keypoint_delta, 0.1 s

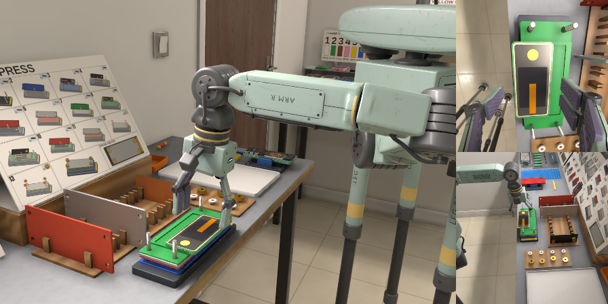R -37 364 748, -9 99 5, -88 -11 46, 82. Base. Camera 1306, 1 31 95, 100 -3 0

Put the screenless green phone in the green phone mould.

R484502509522491487521513487
